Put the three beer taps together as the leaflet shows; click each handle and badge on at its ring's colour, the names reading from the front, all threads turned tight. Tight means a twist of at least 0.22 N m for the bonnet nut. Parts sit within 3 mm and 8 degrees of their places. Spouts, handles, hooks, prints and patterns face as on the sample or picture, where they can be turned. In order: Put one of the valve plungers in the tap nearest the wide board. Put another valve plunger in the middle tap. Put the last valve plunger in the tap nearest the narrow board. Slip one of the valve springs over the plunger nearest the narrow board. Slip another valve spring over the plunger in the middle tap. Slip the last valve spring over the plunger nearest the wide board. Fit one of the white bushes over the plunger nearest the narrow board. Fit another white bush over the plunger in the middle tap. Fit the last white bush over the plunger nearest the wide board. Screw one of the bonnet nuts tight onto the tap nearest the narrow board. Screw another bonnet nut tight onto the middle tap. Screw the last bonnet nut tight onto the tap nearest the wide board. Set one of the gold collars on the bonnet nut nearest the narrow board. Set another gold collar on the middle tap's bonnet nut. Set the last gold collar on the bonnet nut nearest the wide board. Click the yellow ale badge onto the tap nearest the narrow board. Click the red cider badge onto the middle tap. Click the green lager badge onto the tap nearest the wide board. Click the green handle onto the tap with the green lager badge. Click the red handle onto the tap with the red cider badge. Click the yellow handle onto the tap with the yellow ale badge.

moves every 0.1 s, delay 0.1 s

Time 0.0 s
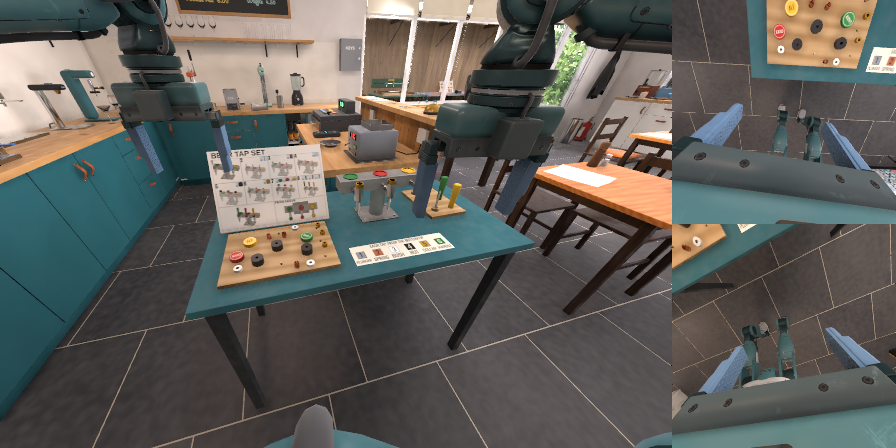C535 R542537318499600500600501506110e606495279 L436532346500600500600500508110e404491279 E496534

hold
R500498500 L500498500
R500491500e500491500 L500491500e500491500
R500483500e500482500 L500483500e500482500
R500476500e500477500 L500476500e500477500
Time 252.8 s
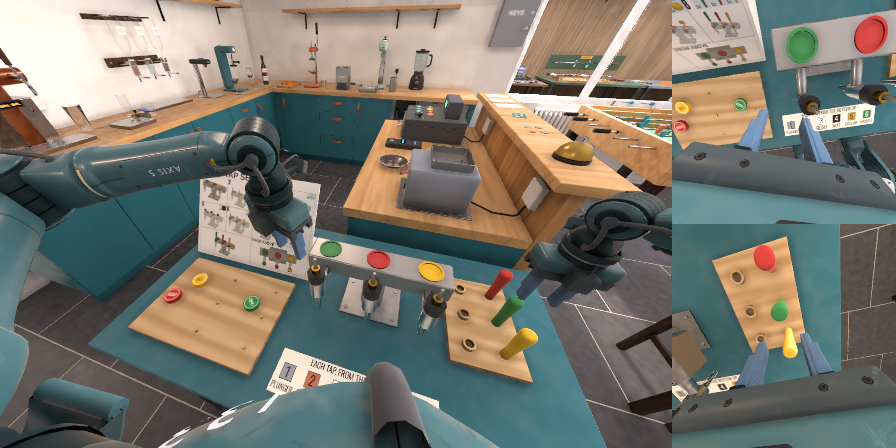C540 R603601315500600500595500470045e629526247 L474579331508599509580499440049e397535309 E511540

L454523514500488501500
L454522514500487500500
L453522514500486500500
L454522515500486500500
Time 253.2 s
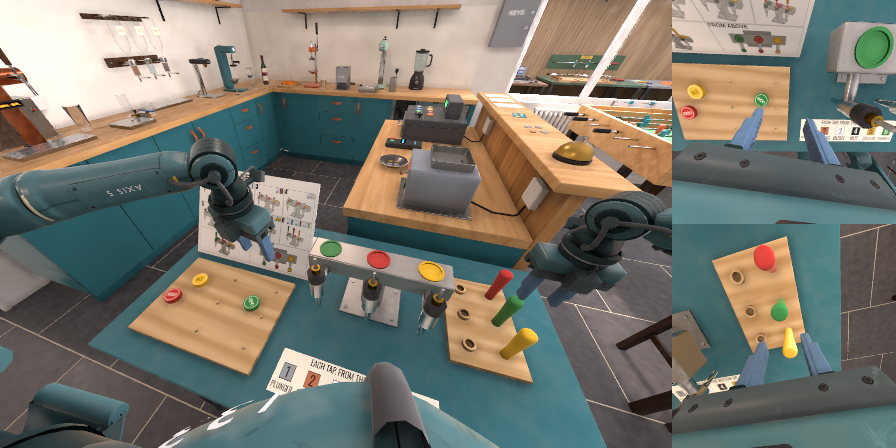C540 R603601315500600500595500470045e629526247 L451589338506599511590499457056e382538294 E511540

L453523515500486501500
L453523514500486501500
L454522514501486500500
L454522514501486500500
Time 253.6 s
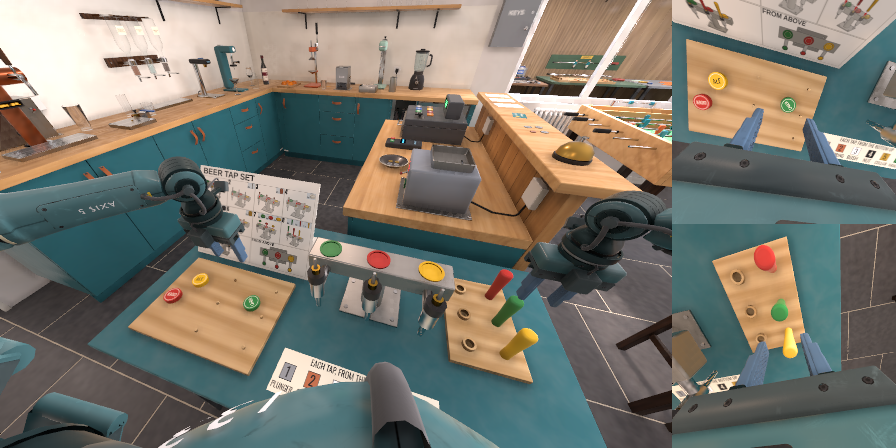C540 R603601315500600500595500470045e629526247 L431599344503599511597500477056e376540284 E511540

L454522515500487501500
L454524515500488501500
L454525514500489500500
L457528512501489500500
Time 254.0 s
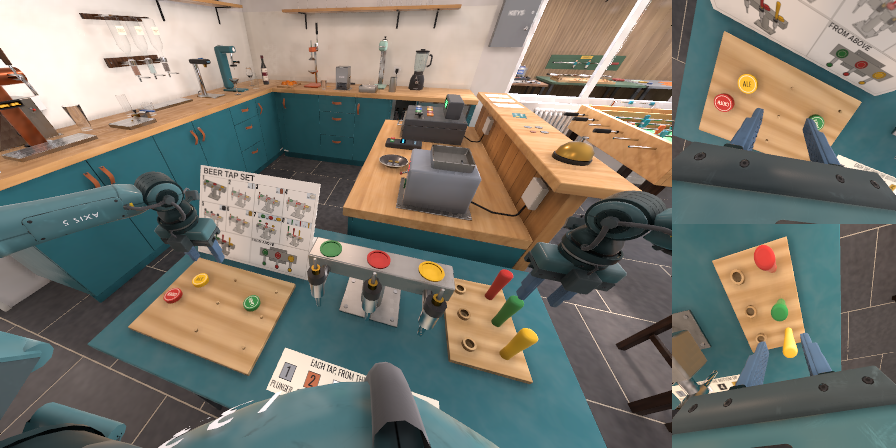C540 R603601315500600500595500470045e629526247 L411609350500599512600500496056e374541280 E511540

L461533512501490500500
L471534509500493500500
L483531505500495500500
L493522502
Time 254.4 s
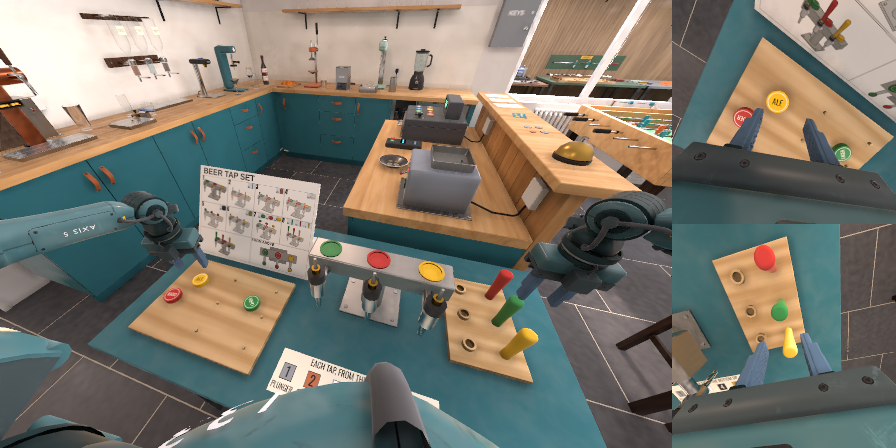C540 R603601315500600500595500470045e629526247 L396623354499599512600500509056e375544281 E511540

L499510501
hold
hold
hold
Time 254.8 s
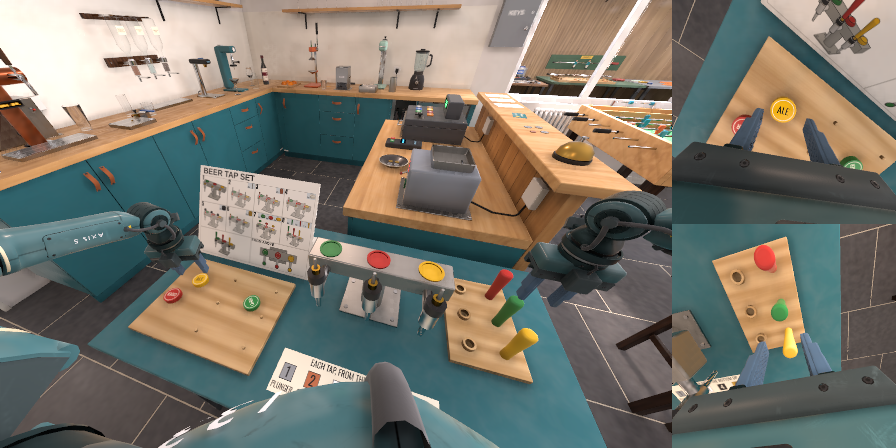C540 R603601315500600500595500470045e629526247 L396627355499599512600500510056e375545282 E511540

hold
hold
L500499500
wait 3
L500508500e502498505
L500516501e504501508
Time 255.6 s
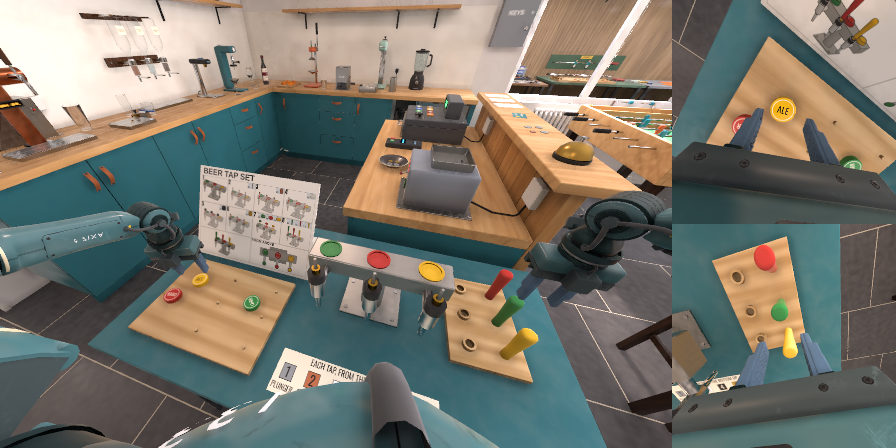C540 R603601315500600500595500470045e629526247 L396627355499599512600500510056e375545282 E511540

L500519501500499501500
L500521500
L500518500500500500500
L500514499
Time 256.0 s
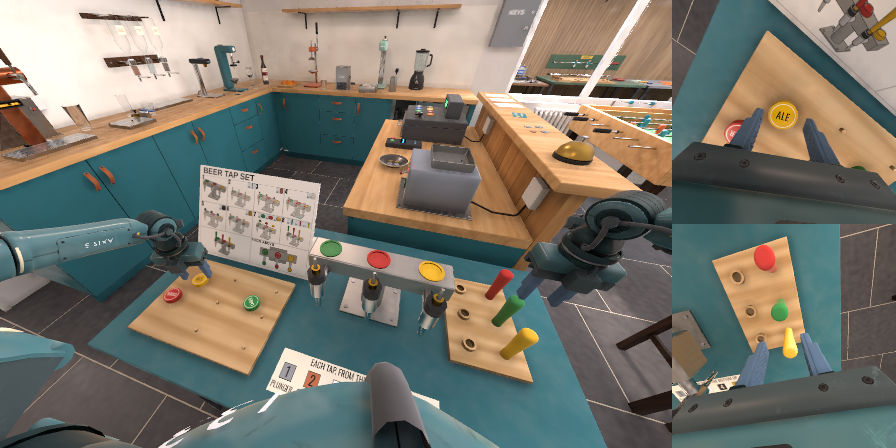C540 R603601315500600500595500470045e629526247 L396635355498599512599500511056e377547285 E511540

L500507500
hold
hold
L500500500500500500460
